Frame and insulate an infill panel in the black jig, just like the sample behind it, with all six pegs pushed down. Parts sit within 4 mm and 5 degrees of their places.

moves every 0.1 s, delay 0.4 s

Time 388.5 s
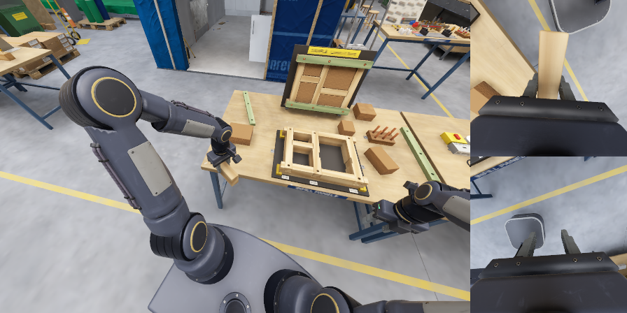C553 R615650281500600500589500455051e587539231 L482654345501600500422501438038e441542305 E526553

B507481510
B505486507
B503490504
hold
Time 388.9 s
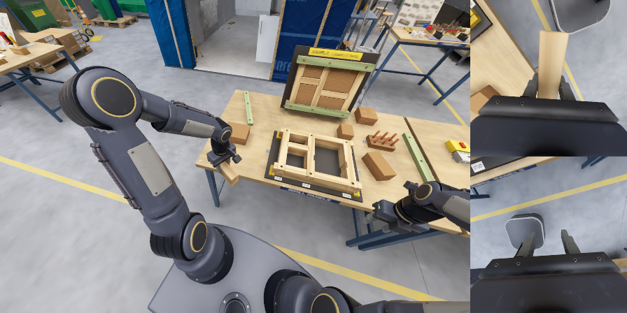C553 R615650281500600500589500455051e585539231 L482654344501600500422501438038e439542305 E526553

hold
hold
hold
hold
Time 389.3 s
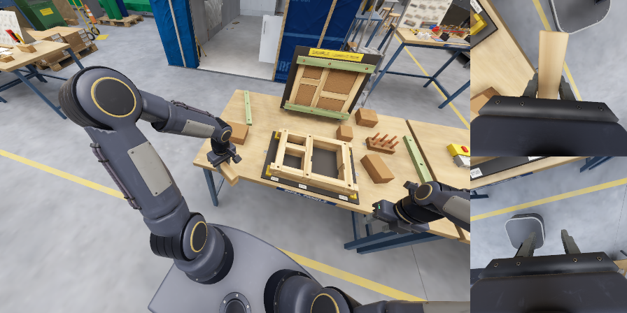C553 R615650281500600500589500455051e584539231 L482654344501600500422501438038e439542306 E526553

hold
B501497502
B503492507
B505484513
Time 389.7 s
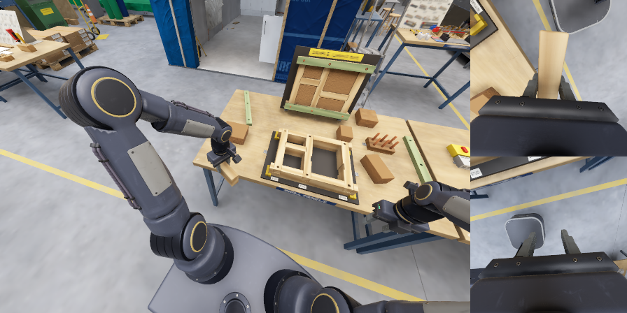C553 R615650281500600500589500455051e585539231 L482654344501600500422501438038e439542306 E526553

B508477518
B511470524
B514463530
B515458534
